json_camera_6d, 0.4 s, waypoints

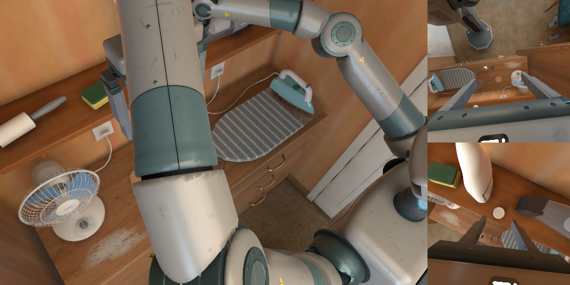R -113 -264 979, -36 34 87, 55 -67 50, 72. L -90 -54 534, -8 54 83, -77 50 -40, 128. Camera 2121, 8 -55 -83
{"right": {"position": [-0.113, -0.264, 0.979], "rotation": [-0.753, -0.656, -0.054, 0.549, -0.672, 0.497], "gripper": 0.072}, "left": {"position": [-0.090, -0.054, 0.534], "rotation": [0.636, 0.674, -0.377, -0.768, 0.500, -0.401], "gripper": 0.128}}

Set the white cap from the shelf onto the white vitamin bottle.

{"right": {"position": [-0.147, -0.248, 1.037], "rotation": [-0.753, -0.655, -0.059, 0.549, -0.676, 0.491], "gripper": 0.072}, "left": {"position": [-0.091, -0.054, 0.534], "rotation": [0.636, 0.674, -0.377, -0.768, 0.500, -0.402], "gripper": 0.128}}
